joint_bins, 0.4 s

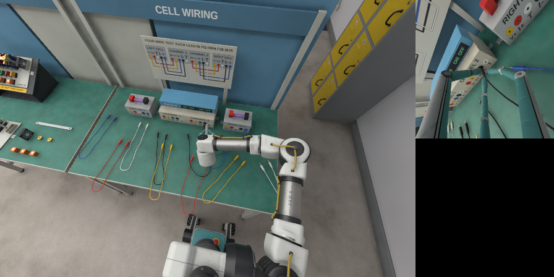R joints 102 10 -108 102 -147 72 99, 670 125 81, 82 16 -55, -54 -11 -83, 17, tips 0 -15 199, 13 7 199, -13 7 199. Torso joints 280. Base. Camera 126 11 986, 47 10 -88, 20 -98 0

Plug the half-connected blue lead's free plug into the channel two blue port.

143 175 109 155 124 58 93 25 128 128 128 128 128 128 128 128 128 129 128 128 128
